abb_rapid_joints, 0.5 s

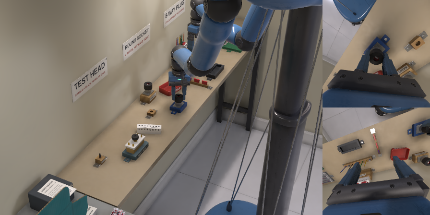R joints 18 13 94 0 -107 -18, 492 -350 201, 0 0 -100, 0 100 0, 94. L joints -43 25 51 0 -76 -11, 438 -117 62, 0 -1 -100, 81 59 0, 37. Torso joints 845. Base. Camera -605 1550 1321, 47 -69 -56, -82 -57 0
T_ROB_R: MoveAbsJ [18.0,13.1,94.4,-0.1,-107.3,-18.0], vmax, fine, tool0;
T_ROB_R: g_MoveTo 94.0;
T_ROB_L: MoveAbsJ [-42.7,25.1,51.2,0.2,-76.0,-10.9], vmax, fine, tool0;
T_ROB_L: g_MoveTo 37.1;
Set_torso [845.0];
Set_base [0.0,0.0,0.0];

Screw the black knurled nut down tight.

T_ROB_R: MoveAbsJ [18.0,13.2,94.3,-0.1,-107.3,-18.0], vmax, fine, tool0;
T_ROB_L: MoveAbsJ [-42.9,25.2,50.8,-0.1,-75.6,-71.8], vmax, fine, tool0;
T_ROB_L: g_MoveTo 0.5;
Set_base [-0.1,0.2,0.0];
